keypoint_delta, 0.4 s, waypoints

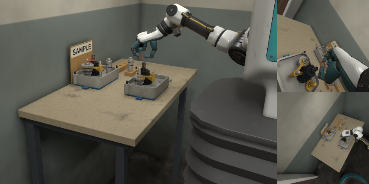R 24 319 1226, -21 96 17, -97 -19 -14, 10, tips 17 29 107, 18 63 108, 7 45 63, -10 42 56, -22 41 51. Base. Camera 1261, 1 36 93, 100 -4 0

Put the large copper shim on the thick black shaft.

R501508506489498501508502504t501504498i501495497m500500500r499500501l500500500 B500500500
